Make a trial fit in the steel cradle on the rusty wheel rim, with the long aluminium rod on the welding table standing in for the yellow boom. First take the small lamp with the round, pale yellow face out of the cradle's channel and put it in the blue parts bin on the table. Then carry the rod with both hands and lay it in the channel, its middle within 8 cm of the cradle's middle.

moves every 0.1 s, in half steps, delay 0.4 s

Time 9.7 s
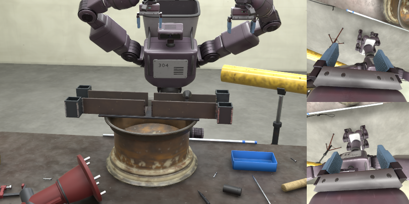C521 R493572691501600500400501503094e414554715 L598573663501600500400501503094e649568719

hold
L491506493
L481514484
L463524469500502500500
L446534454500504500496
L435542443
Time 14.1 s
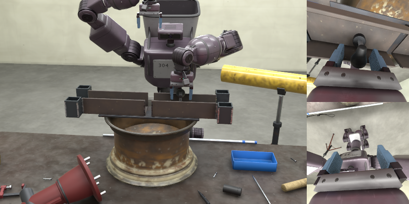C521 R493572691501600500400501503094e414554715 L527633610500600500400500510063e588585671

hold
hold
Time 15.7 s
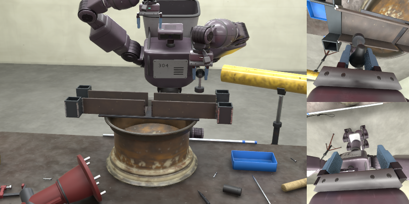C521 R493572691501600500400501503094e414554715 L552610607500600500400500510037e601577677

L607498487498500500500
L607504489
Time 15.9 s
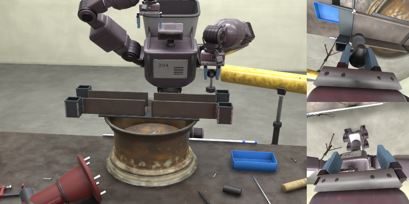C521 R493571691501600500400501503094e414554715 L564610606500600500400500510037e608577679

L605512489
L599532490
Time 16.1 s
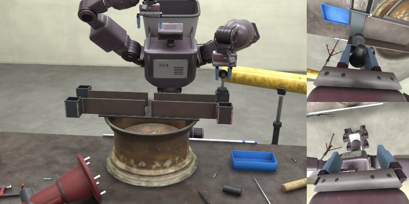C521 R493572691501600500400501503094e414554715 L575610604500600501400500510037e614578681

L590548490
L574570492e535526507
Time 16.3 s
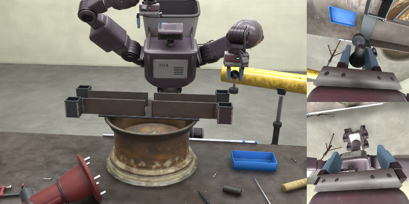C521 R493571691501600500400501503094e414554715 L587610603499600500401499510037e619580682

L554586493
L530598497
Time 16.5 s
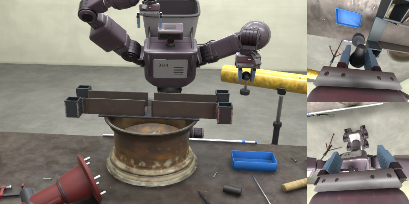C521 R493572691501600500400501503094e414554715 L598614602499600500401499510037e624582684

L514604499
L506604501
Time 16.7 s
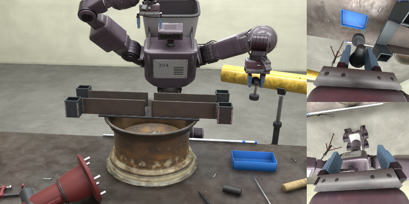C521 R493572691501600500400501503094e414554715 L607621601499600500401499510037e628585684

L502604502
L500606500e505536492
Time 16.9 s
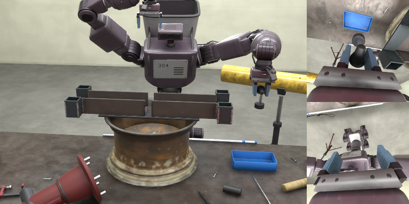C521 R493572691501600500400501503094e414554715 L610632601499600500401499510037e631590685

L498608500e499536488
L498606500
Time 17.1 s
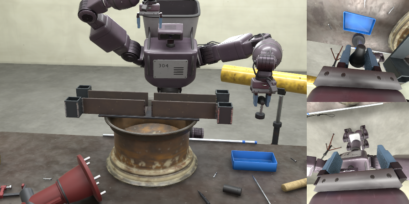C521 R493572691501600500400501503094e414554715 L611644601500600500401500510037e633594684

L500604502
L502598502
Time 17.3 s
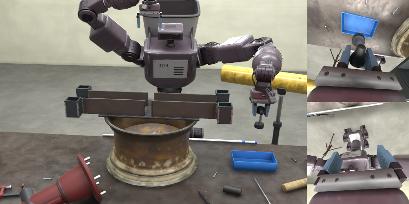C521 R493571691501600500400501503094e414554715 L611655601500600500401500510037e634599684

L500590500
L498572500
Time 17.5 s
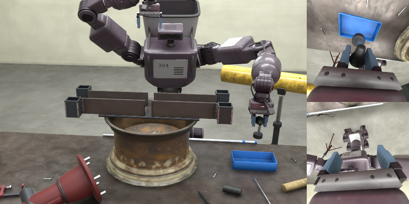C521 R493571691501600500400501503094e414554715 L611667601500600500400500510037e634603682

L500552502
L500538502
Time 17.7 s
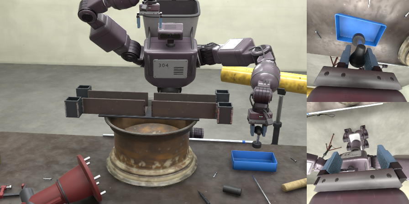C521 R493572691501600500400501503094e414554715 L611678601500600500400499510037e634609681

L500530502
L500516500
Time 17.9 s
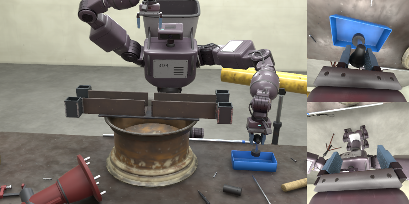C521 R493572691501600500400501503094e414554715 L611687601499600500400499510037e633613680

hold
L500498500
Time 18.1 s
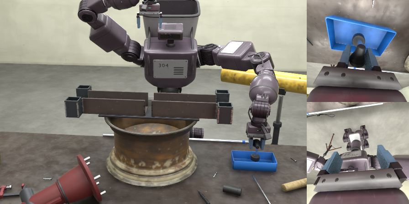C521 R493571691501600500400501503094e414554715 L611691601499600500401499510037e632616679

hold
hold
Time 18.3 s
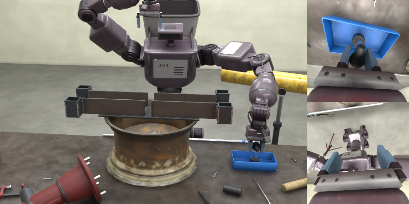C521 R493572691501600500400501503094e414554715 L611694601499600500401499510037e632617679

L500504500
L500508500
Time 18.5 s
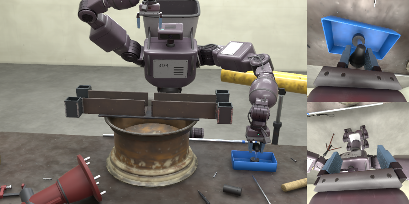C521 R493571691501600500400501503094e414554715 L611694601499600500401500510037e632617679

L500510500
L500510500
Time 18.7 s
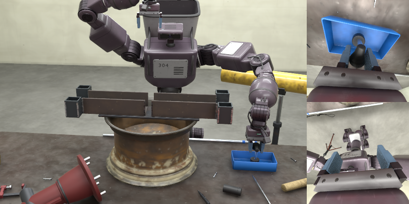C521 R493572691501600500400501503094e414554715 L611694601499600500401499510037e632617679

L500510500
L500510500
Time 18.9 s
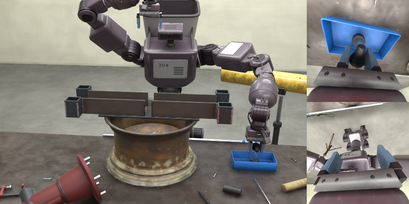C521 R493572691501600500400501503094e414554715 L611695601499600500401499510037e632618679

L500498500
hold
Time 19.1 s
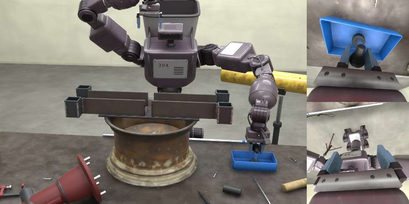C521 R493572691501600500400501503094e414554715 L611696601500600500400500510037e632618679

hold
hold
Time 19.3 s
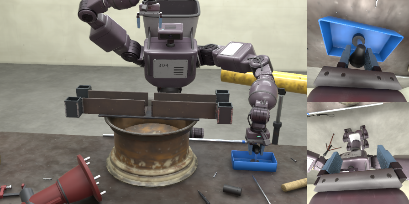C521 R493571691501600500400501503094e414554715 L611696601500600500400500510037e631619679

hold
hold
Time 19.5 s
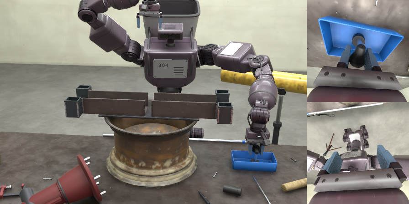C521 R493572691501600500400501503094e414554715 L611696601500600500400500510037e632619679

L500500500500500500517
hold
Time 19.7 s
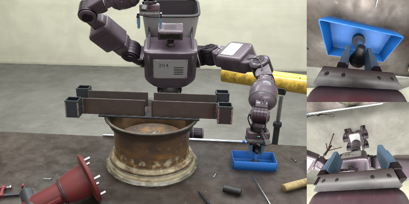C521 R493572691501600500400501503094e414554715 L611696601500600500401500510037e632619679

hold
hold
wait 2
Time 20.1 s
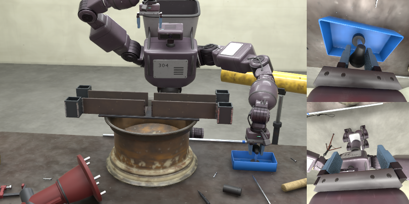C521 R493572691501600500400501503094e414554715 L611696601500600500401500510037e632619679

hold
hold
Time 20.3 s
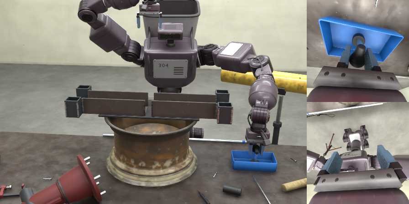C521 R493572691501600500400501503094e414554715 L611696601500600500401500510048e632619679

R492512499500506500500 L500486500
R482524496502514498500 L500468500500500500507
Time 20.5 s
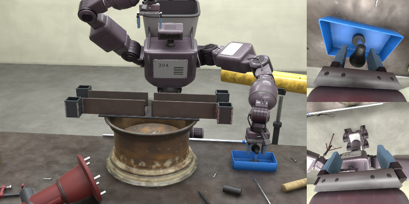C521 R493572691501600500400501503094e414554715 L611696601500600500401500510054e632619679

R469540495504522496500 L498444500
R459552493504528496500 L498428502500498500510
R455560492504534496500e452530522 L503436512502490500500
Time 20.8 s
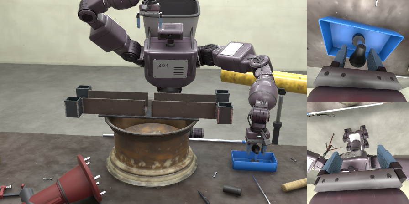C521 R492573691501600500400501505094e413555715 L611695601499600500401499510054e632618679

R451564490504536496500e454530526 L508458525504480502500
R451566488504536496500 L513480537504472504500
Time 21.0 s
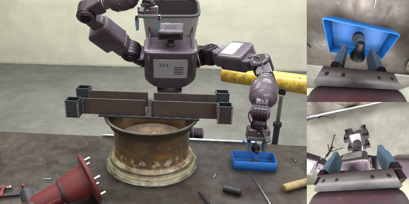C521 R489577690502600501401502513094e410557716 L611690601500600500401500510054e633615680

R451566488504536496500 L514494543504468504500
R451564490504536496500 L512500543504468504500
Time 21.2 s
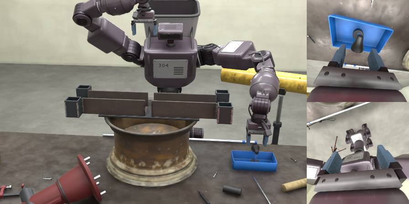C521 R484583689504600502403504525094e404561718 L611682602500600500400500507064e634611681

R451564490504536496500 L512500543504468504500
R453564490504536498500 L514500543506468503500
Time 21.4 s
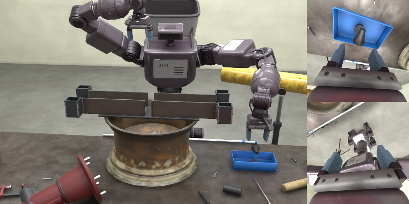C521 R479591688506600503408505538094e399565721 L613680606498600502400498496064e638609684

R453566490504536498500 L513502541506468503500e524484528
R451566488504536496500 L513502541504468504500
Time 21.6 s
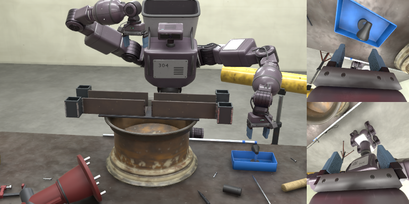C521 R473598687508600503414506551094e394569724 L614680611497600503401497484064e642607687

R449566488504536496500 L512500541504468506500
R453566490504536496500e471534535 L512500543504468506500
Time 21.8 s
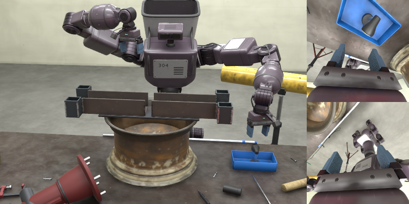C521 R468605686510599504422506562094e389574727 L615680615495600504404497472064e645606691

R455570488504536496500e473530536 L513502541504468504500
R453576488504536496500e477530534 L513500541504468504500
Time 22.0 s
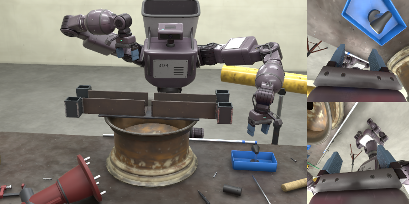C521 R463612684512599504431506572094e385578730 L617680620493600505408496460064e648604694

R453582488504536496495 L511500541506470503500
R459590487504536496500 L511500541506470503500
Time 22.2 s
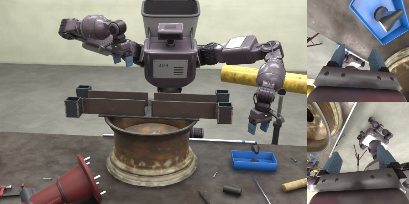C521 R458620683514599503442506581094e382582734 L618680624491599506414495449064e651603697

R463596487504534496492 L511502541504468504500
R467600487504532496500 L513504541504468504500
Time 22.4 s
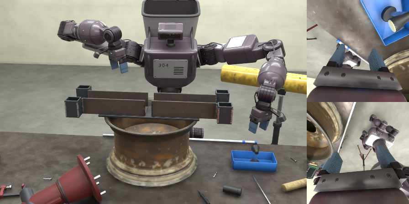C521 R452628682517599503454505589094e380585738 L620680629489599506421495439064e653602701

R471600486502528498495 L513506541504468504500
R477602486502526498500 L511512537504468504500
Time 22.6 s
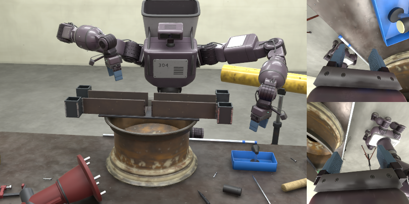C521 R448638680519598502467505594093e378589740 L621680633487599507428495430064e656602705

R481604488502524498495 L511520533504468504500
R485604487502520498500e507510469 L508532529506468503500
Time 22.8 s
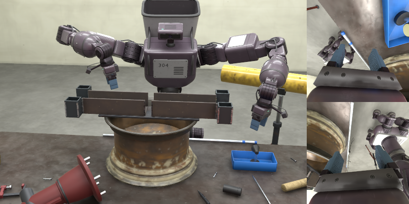C521 R444649679521598501479503598086e376592741 L622681638485599506438495422064e659601709

R489604489502516498494 L508542527506470503500
R495604486500516498500 L508552523504470504500e504506506
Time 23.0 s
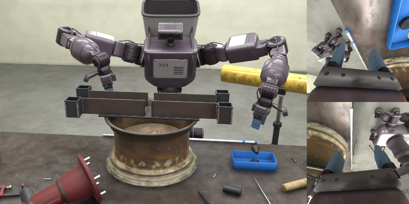C521 R441660677522598500489503599081e376594740 L623682642483598506448496415064e661601713

R497604490502514498496 L508556519504470504500
R497596490502512500500 L503556514502474504500
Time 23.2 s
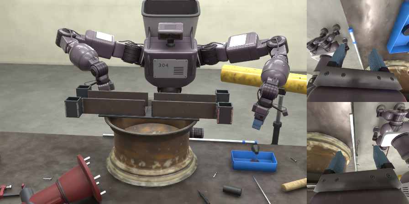C521 R440672676523597499496501600076e376595737 L624685646481598505459497409064e662602715

R497584492500510500500 L503558512502478504500
R499560492500508498500 L503544508502484502500
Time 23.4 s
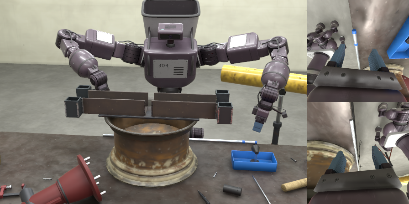C521 R439683674523597498502501600070e377597732 L625691648479598505469498405064e663603716

R500538496 L502526506502488500500
R500518498500502500500 L500510502
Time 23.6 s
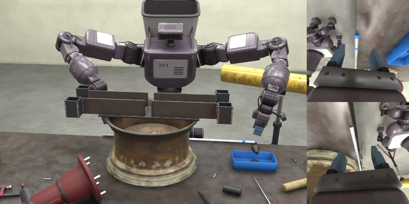C521 R439694673524597499507500600066e379600726 L626697650477597504479499402064e663604715

R500506500498502500497 L500504502
R500500500500500500500
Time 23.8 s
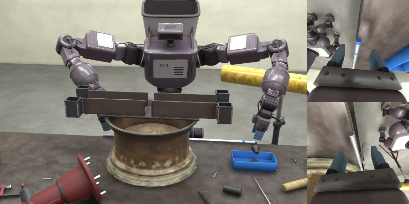C521 R439701672524597498510500599066e380602722 L626702651476597503486500401064e663606714

hold
hold
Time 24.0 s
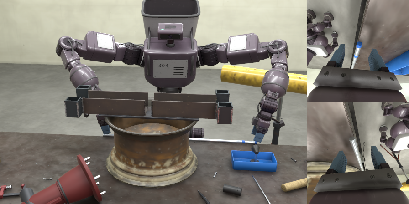C521 R439704672524597498511500599066e380603721 L626704651476597503489500401064e663607714

hold
hold
